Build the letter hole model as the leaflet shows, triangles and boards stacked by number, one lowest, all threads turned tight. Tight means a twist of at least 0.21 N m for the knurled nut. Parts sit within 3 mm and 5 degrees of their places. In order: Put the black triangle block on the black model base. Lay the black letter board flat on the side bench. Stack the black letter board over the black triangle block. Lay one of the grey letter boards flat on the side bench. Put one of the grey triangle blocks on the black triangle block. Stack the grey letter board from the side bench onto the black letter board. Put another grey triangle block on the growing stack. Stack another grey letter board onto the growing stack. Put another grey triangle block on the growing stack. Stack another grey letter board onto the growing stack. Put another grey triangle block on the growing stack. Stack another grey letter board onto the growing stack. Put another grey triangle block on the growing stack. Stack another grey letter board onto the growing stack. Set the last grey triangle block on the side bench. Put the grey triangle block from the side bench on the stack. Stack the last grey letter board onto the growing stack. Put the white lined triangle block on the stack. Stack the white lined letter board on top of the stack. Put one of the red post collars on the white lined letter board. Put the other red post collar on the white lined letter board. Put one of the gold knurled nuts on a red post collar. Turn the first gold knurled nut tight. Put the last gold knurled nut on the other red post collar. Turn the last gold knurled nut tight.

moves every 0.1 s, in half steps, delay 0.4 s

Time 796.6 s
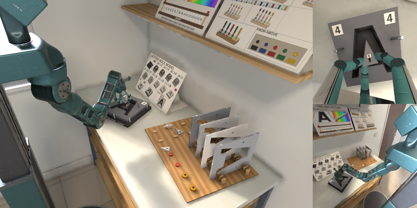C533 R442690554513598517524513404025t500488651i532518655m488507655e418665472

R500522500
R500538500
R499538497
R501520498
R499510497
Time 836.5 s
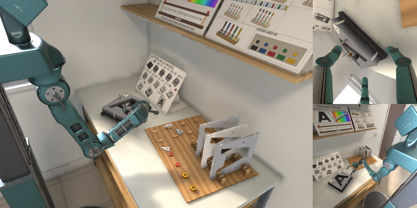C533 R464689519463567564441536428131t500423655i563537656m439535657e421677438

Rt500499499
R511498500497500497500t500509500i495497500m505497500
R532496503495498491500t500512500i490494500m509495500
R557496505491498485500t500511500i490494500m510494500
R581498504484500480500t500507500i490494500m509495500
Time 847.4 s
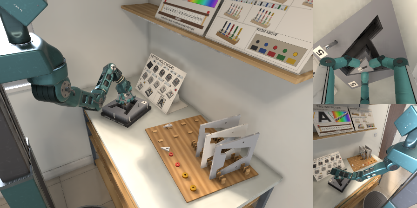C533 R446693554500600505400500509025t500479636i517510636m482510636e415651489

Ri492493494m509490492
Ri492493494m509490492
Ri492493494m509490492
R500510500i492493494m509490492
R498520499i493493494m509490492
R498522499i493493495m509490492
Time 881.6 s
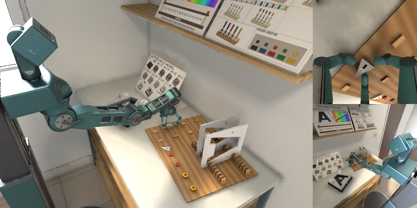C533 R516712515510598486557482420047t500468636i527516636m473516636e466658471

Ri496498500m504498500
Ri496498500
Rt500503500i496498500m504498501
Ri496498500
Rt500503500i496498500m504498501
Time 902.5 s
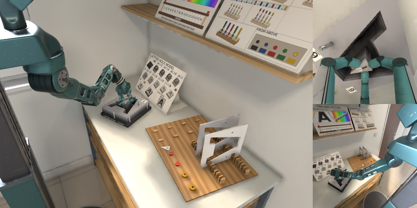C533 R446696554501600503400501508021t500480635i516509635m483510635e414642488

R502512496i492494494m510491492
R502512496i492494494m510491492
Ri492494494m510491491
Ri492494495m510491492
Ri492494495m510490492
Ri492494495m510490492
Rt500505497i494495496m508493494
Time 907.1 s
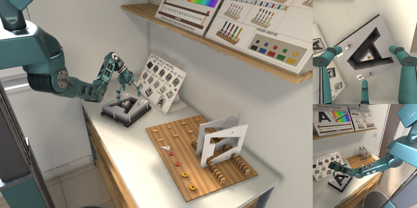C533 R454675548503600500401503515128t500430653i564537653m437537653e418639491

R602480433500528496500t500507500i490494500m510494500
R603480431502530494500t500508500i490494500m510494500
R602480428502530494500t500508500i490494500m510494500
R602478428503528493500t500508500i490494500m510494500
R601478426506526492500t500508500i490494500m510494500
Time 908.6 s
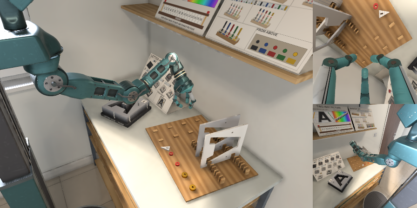C533 R539655489521598505444508582035t500472652i521512653m479512653e465624467

R556484428514516488500t500498503i509505504m491505504
R540490445511512489500i506504503
R527492462508510492500i507504503
R512496481
hold
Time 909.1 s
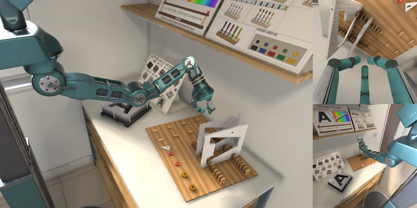C533 R558650468533594511460503591016t500480650i513507649m488507650e474620456

hold
hold
R500500500
R502514501501500498500
R503542503
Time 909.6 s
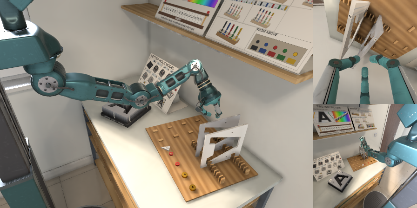C533 R563648461537592514465500594028t500477653i520511653m481511652e476618451

R503558503499500497500
R505548504
R504534502
R502522501
R501518498
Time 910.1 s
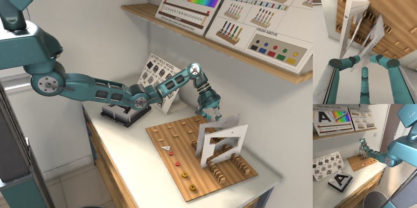C533 R563654462538591514465500594029t500477653i520511653m481511652e476620450

R500516500
R502512501
hold
R500502500
hold
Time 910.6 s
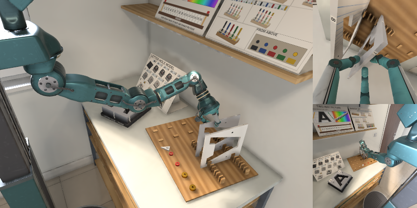C533 R564662462539591514465501594029t500477653i520511653m481511652e474623450

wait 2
Rt500504500i497498500m502499500
Rt500506500i495497500m504498500
Rt500506500m504497500
Rt500506500i495497500m504497500
Rt500506500i495497500m505497500
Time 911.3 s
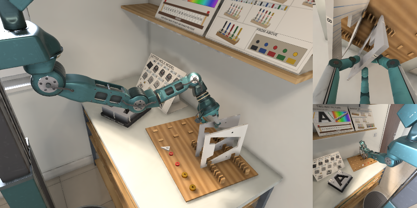C533 R564663462539591514465501594028t500477653i520511653m481511652e474623450

Rt500506500i495497500
Rt500501499i499500499m505497499
Ri500500499m506497499
hold
Rm505497499
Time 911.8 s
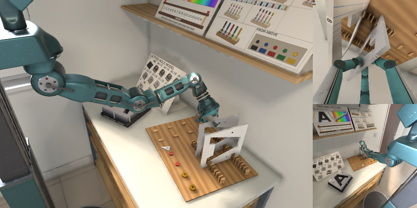C533 R564663462539591514465501594014t500486653i513508653m486508653e474623450

Rm506497499
hold
Ri499499500m503498499
Rt500515492i484491490m517490487
Rt500527484i470483477m531482473
Rt500535476i466480467m538478461
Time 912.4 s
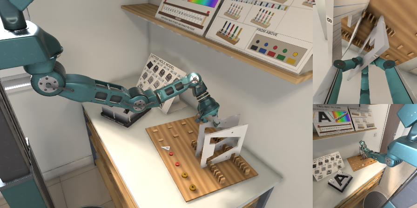C533 R564663462539591514465501594011t500484653i513507652m491505654e474623450

Ri470483472m535480464
Ri470482470m534480465
Rt500534476
Rm534480466
hold
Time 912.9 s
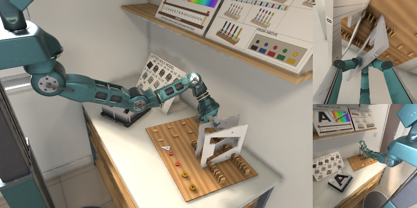C533 R564663462539591514465501594002t500485653i506503649m495503651e474623450

R500496500
R500488500
R500478500
R500458500m535480464
R500442500
R500456500
R498484499
hold
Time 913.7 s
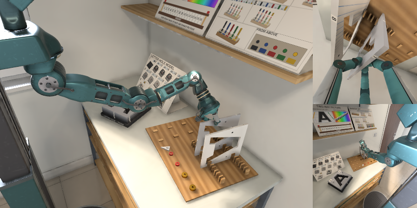C533 R564660462539591514465501594002t500485652i505503648m495503651e474623450

hold
R498480504502500501500
R496462509506498501500
R489466521516496504500
R478486532523496508500
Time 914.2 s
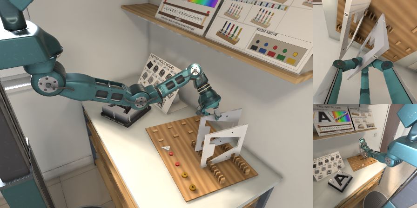C533 R564653462539591514465501594002t500485652i505503648m495503651e476620451

R475494539527496509500
R475500539527494509500
R472504536525494513500
R469510532522492514500
R469514532521492513500
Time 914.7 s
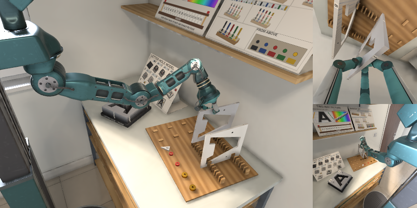C533 R561647468535590526463488592002t500485652i505503648m495503651e477618450

R467516532521492513500
R465514531520492515500
R464514528519490517500
R462516527517488516500
R462516527518488514500
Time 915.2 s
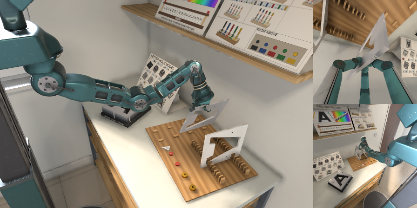C533 R553650478522586547460464585002t500485652i505503648m495503651e476621449

R460514527518488514500
R461512525518488514500
R461514525516488513500
R459512524516486513500
R459510526518486514500
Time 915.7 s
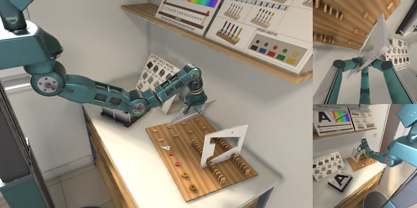C533 R542654486505579562459445573002t500485652i505503648m495503651e474625447

R460510527519486512500
R461510525517486511500
R459510526517488511500
R458508528519488512500
R460506529519488510500
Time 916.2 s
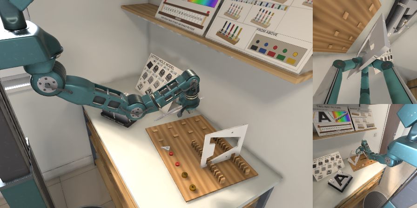C533 R530657494486566573459429557002t500485652i505503648m495503651e471630445

R462506529519488510500
R462504529518490510500
R462506529518492510500
R461506531519492510500
R459506530519492510500
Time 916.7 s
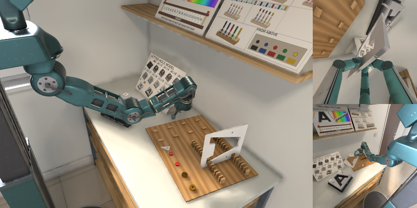C533 R519659501472553580461418541002t500485652i505503648m495503651e469634445

R458506532519492510500
R443510541522492514500
R428518552527490518500
R418526554526492520500
R417530552522494520500
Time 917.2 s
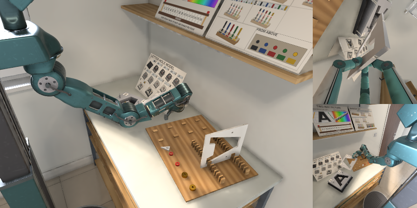C533 R507660510460534585467408522002t500485652i505503648m495503651e463641446

R419534548518494519500
R417536547516496520500
R416538545511500520500
R419540542509502519500
R427540534506502518500
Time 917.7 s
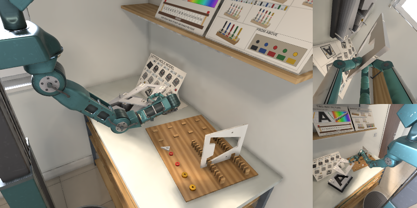C533 R488665523451511587482402502002t500485652i505503648m495503651e454649447

R440536524503502514500m535480463
R456530516500502511500
R472524510499502506500
R485512505
R496504500499500502500
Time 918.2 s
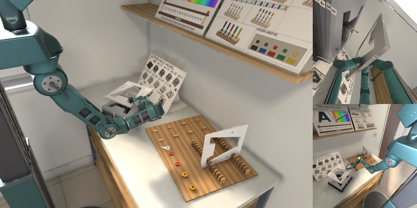C533 R467675533451496587499400494002t500485652i505503648m495503651e439659448

R500500500
hold
R500500500
R500508500493500495500
R498516499488498493500
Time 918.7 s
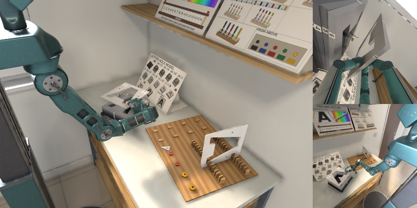C533 R461680535452494588503400495002t500485652i505503648m495503651e434661448

R498512499491498496500
hold
hold
hold
R500502500
R500508500500500500500
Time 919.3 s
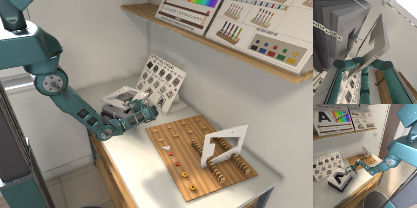C533 R461682535451502587500400501002t500485652i505503648m495503651e434661448

R498512499
R498514499
R500516500
R500516500t500533478m535480462
R500510500
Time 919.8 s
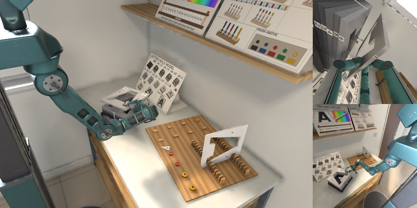C533 R461683535451502587499400502002t500485652i505503648m495503651e434661448

hold
hold
hold
Rt500498500i505503501m505497494
Ri513508504m491505500
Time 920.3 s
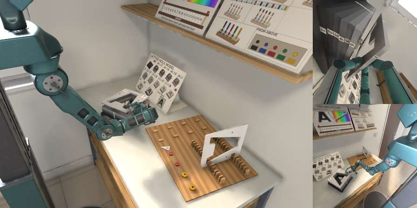C533 R461687535451502587499400502002t500485652i505503648m495503651e435661448

Rt500498500
Rm491505499
Rt500502500m489506500
Rt500504500m492504502
Rt500505499m496502503
Rt500505499m500500502
